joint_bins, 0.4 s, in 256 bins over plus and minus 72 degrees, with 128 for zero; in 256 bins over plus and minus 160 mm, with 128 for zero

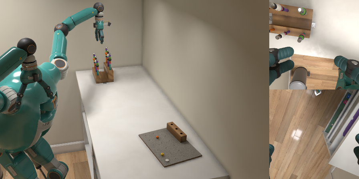R joints 170 100 -90 121 140 -116 4, 278 -284 1166, -1 0 -100, 47 88 0, 126, tips 0 -75 146, 12 74 147, -12 74 147. L joints 89 144 -63 68 -67 112 -95, 153 699 1135, 0 0 -100, 61 -79 0, 61, tips 0 40 138, 12 -38 139, -12 -39 140. Torso joints 392. Base. Camera 1033 -1269 1772, -27 86 -43, 95 30 0

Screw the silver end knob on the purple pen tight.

128 128 128 128 128 128 128 255 128 128 128 128 128 128 128 128 128 126 128 130 129 129 129 134 123 128 128 128 128 128 128 128 128 128 128 128 128 128
